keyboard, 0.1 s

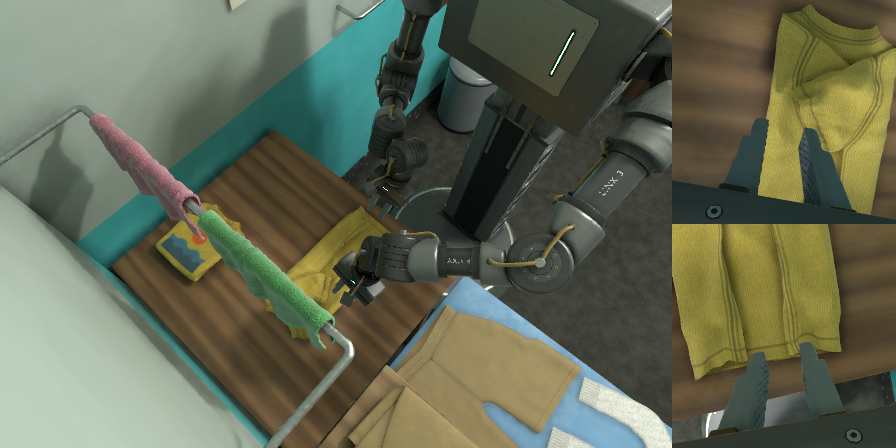R 86 1046 579, -28 95 -16, -74 -11 67, 26. L -5 1031 345, -38 92 -8, -65 -20 73, 26. Base. Camera 1882, -2 89 46, 100 2 0

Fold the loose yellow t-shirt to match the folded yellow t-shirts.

R> a1 w1 L> a1 w1
